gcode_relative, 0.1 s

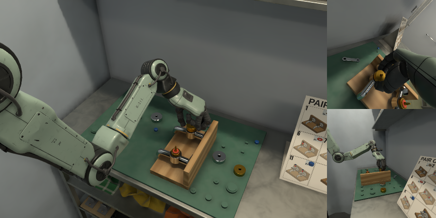R 620 -42 118, 0 0 -100, 44 -90 0, 40, tips 19 26 149, 31 86 150, 8 86 149, -13 50 74. Base. Camera 7 -443 841, 56 49 -66, 64 -77 -3

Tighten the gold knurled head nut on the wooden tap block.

G91 G1 X0.4 Y0.1 Z-0.1 A0.0 B0.3 C8.6 S40.5
M100 (ring) 0.0 -1.0 1.0
